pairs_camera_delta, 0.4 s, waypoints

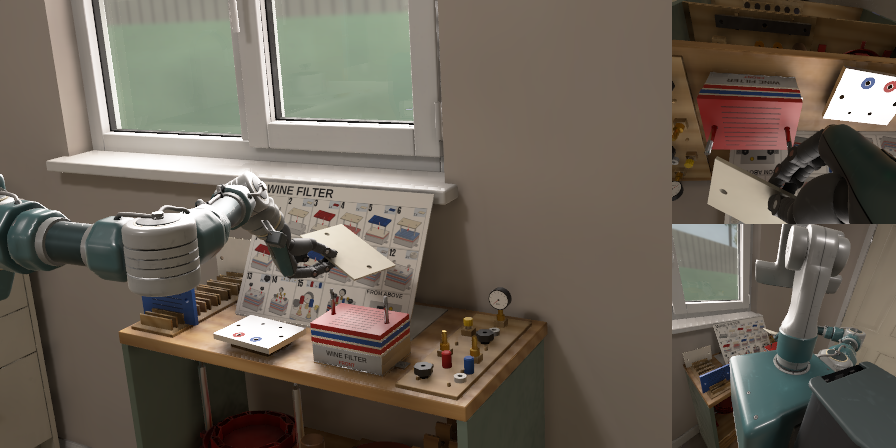R -13 60 1587, 85 2 52, -28 87 42, 0, tips 15 40 124, 23 55 125, 6 54 125, -10 43 56, -22 42 51. Base. Camera 701, -7 -96 -27

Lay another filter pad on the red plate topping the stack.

position x=+27 y=+48 z=-16 rotation rx=-12.1 ry=-8.9 rz=-13.4 grip=+1 thumb thumb_x=+1 thumb_y=+14 thumb_z=-5 index index_x=-1 index_y=-7 index_z=-3 middle middle_x=+0 middle_y=-7 middle_z=-3 ring ring_x=+0 ring_y=-1 ring_z=+0 little little_x=+1 little_y=+0 little_z=+0
